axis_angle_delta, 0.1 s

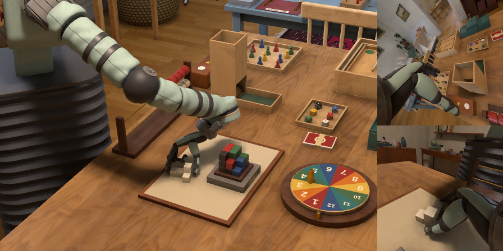R 312 -430 28, -32 -52 -79, -86 52 0, 43, tips 13 2 104, 13 78 106, 6 37 62. L 514 -3 336, 0 0 -100, -100 0 0, 81, tips 13 10 103, 18 -89 104, 3 -89 105. Base. Camera -13 -1770 1038, 21 82 -53, 96 -28 -5

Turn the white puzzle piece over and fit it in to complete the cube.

right position: 0.0 -0.1 -0.3; rotation: -0.04 -0.79 0.61 0.2; gripper: 3.5; thumb: 0.0 0.6 0.0; index: 0.0 -0.6 0.0; middle: 0.0 0.0 0.0
left rotation: -0.77 -0.63 0.11 0.1
base: 0.0 0.0 0.0
